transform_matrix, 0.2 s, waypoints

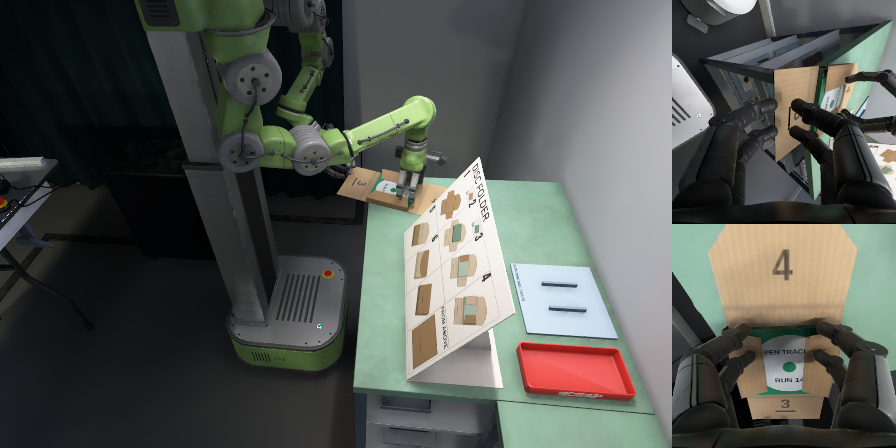R 439 0 850, 0 0 -100, -28 -96 0, 72, tips 18 -44 147, 18 44 147, -18 44 146, -18 -44 147. L 239 80 846, 67 -20 -72, 69 -20 70, 14, tips 18 15 147, 18 -15 147, -18 -15 147, -18 15 147. Base. Camera 370 -1000 1677, -11 70 -70, 99 12 -4
right matrix: 0.961 -0.277 -0.002 0.439 -0.277 -0.961 0.004 0.000 -0.003 -0.003 -1.000 0.850; gripper: 0.072; thumb: 0.018 -0.044 0.147; index: 0.018 0.044 0.147; middle: -0.018 0.044 0.146; ring: -0.018 -0.044 0.147
left matrix: 0.284 0.688 0.668 0.239 0.959 -0.204 -0.198 0.080 0.001 0.697 -0.717 0.846; gripper: 0.014; thumb: 0.018 0.015 0.147; index: 0.018 -0.015 0.147; middle: -0.018 -0.015 0.147; ring: -0.018 0.015 0.147
base: 0.000 0.000 0.000

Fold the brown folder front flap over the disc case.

right matrix: 0.961 -0.277 -0.001 0.438 -0.277 -0.961 0.000 0.000 -0.001 0.000 -1.000 0.843; middle: -0.018 0.038 0.147; ring: -0.018 -0.045 0.147
left matrix: 0.284 0.689 0.667 0.241 0.959 -0.204 -0.198 0.081 0.000 0.696 -0.718 0.827
